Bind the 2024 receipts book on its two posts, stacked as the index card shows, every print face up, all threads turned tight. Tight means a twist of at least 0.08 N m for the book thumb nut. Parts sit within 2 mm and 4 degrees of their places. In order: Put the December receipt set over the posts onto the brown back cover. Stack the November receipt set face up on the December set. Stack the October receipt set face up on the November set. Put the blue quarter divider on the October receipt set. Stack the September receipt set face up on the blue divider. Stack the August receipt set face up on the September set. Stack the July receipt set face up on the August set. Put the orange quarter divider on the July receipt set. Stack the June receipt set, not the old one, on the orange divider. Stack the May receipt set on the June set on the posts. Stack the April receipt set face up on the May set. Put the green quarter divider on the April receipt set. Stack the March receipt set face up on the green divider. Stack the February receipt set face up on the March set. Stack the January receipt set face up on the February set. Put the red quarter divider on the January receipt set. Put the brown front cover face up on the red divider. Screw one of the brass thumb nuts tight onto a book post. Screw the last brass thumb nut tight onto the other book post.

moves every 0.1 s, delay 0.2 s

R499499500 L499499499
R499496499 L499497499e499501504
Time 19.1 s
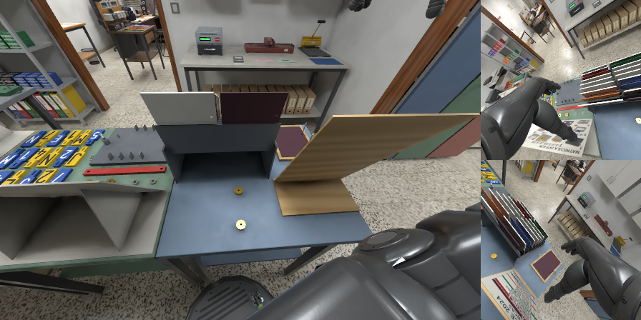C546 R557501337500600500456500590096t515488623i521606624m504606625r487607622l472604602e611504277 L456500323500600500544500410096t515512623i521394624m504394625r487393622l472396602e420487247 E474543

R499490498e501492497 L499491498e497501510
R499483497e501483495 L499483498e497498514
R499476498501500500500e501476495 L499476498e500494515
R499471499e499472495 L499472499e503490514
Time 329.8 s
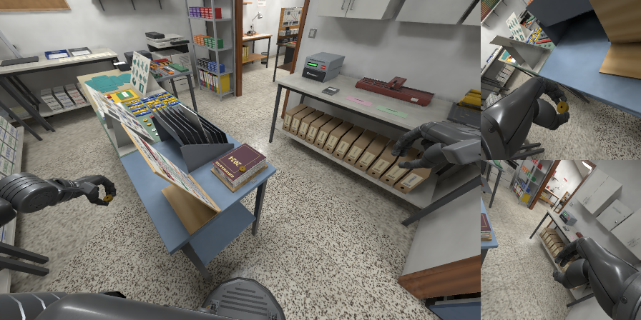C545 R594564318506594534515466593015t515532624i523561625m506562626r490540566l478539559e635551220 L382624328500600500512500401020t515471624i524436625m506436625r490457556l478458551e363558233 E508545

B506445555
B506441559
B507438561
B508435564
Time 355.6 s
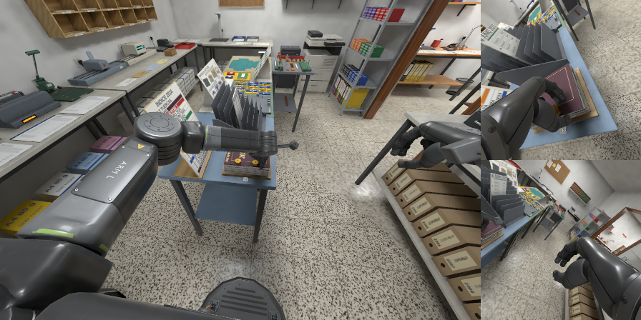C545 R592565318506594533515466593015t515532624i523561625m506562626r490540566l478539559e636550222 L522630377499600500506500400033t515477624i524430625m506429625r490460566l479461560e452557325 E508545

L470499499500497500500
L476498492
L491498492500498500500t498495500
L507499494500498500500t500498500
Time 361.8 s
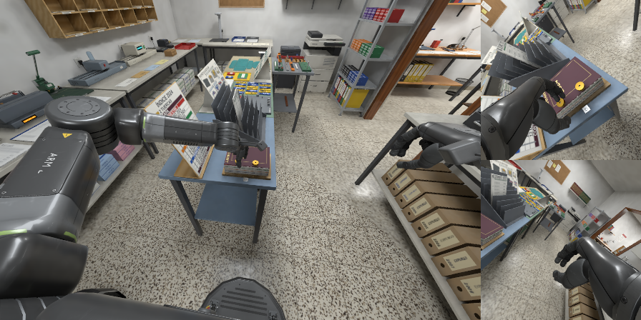C545 R592565318506594533515466593015t515532624i523561625m506562626r490540566l478539559e636551222 L500618368500600500474500404041t515481624i524425625m507425625r490459563l479462557e418545321 E508545

L452497472499497500500
L452497472499496500500
L452497472499496500500
L453497473500496501500
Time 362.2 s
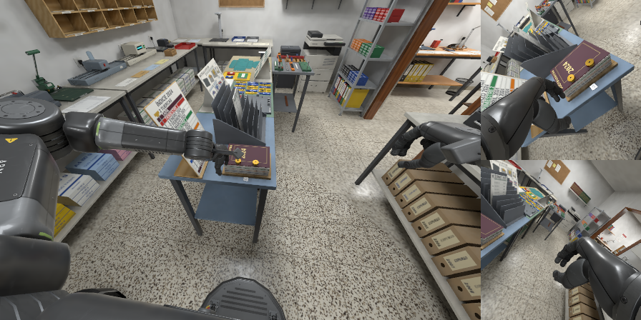C545 R593564318506594533515466593015t515532624i523561625m506562626r490540566l478539559e636550222 L479616356500600500479500402041t515481624i524425625m507425625r490459566l478461560e400543312 E508545

L454497473500497501500e460502460
L461497477499497500500
L469498482499497500500
L480499489
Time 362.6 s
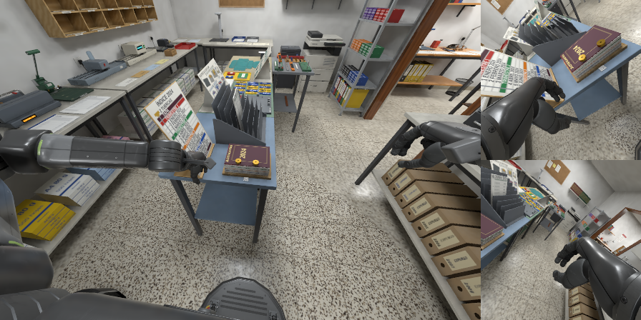C545 R593564318506594534515466593015t515532624i523561625m506562626r490540566l478539559e637550222 L462615346500600500484500401041t515481624i524425625m507425625r490460566l478461560e383545298 E508545

L491499495
hold
hold
hold
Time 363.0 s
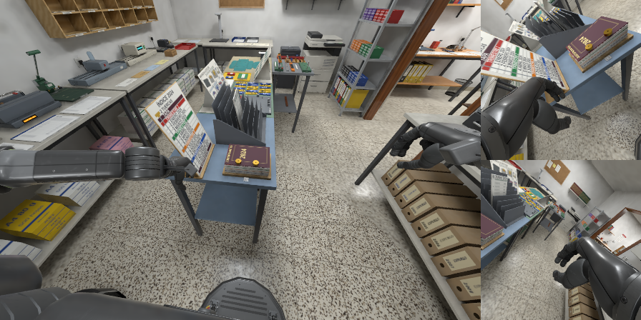C545 R593565318506594534515466593015t515532624i523561625m506562626r490540566l478539559e637551222 L451615340500600500487500401041t515481624i524425625m507425625r490460566l478461560e376547288 E508545

hold
L500500501
L500500502
hold
hold
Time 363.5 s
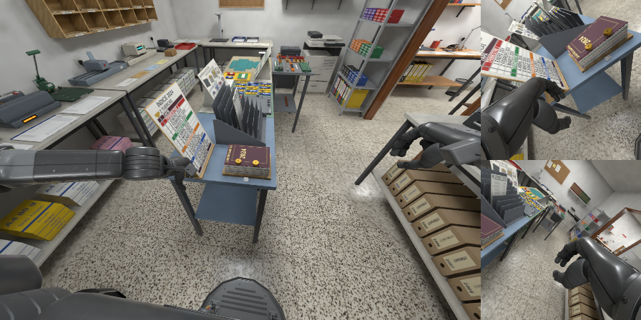C545 R593565318506594534515466593015t515532624i523561625m506562626r490540566l478539559e637551222 L451615340500600500487500401041t515481624i524425625m507425625r490460566l478461560e376547288 E508545

hold
hold
hold
hold
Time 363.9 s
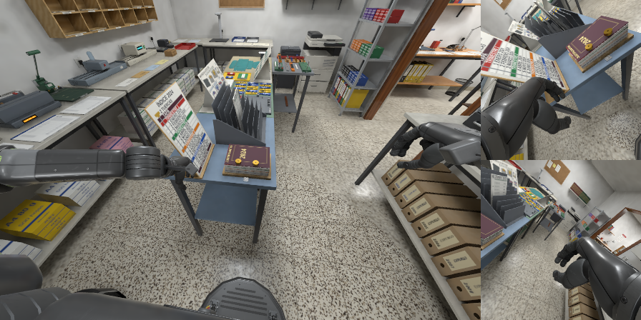C545 R593565318506594534515466593015t515532624i523561625m506562626r490540566l478539559e637551222 L451615340500600500487500401041t515481624i524425625m507425625r490460566l478461560e376547288 E508545

hold
hold
hold
hold
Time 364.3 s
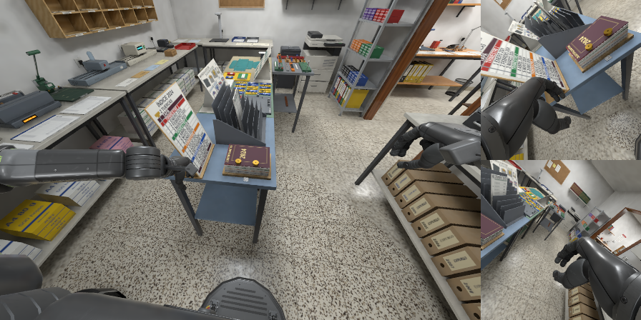C545 R593565318506594534515466593015t515532624i523561625m506562626r490540566l478539559e637551222 L451615340500600500487500401041t515481624i524425625m507425625r490460566l478461560e376547289 E508545

hold
hold
hold
hold
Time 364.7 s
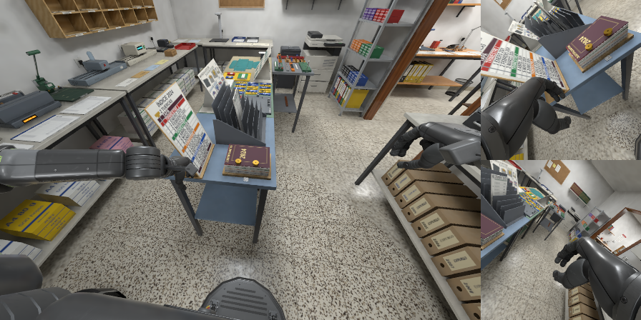C545 R593565318506594534515466593015t515532624i523561625m506562626r490540566l478539559e637551222 L451615340500600500487500401041t515481624i524425625m507425625r490460566l478461560e376547289 E508545

done
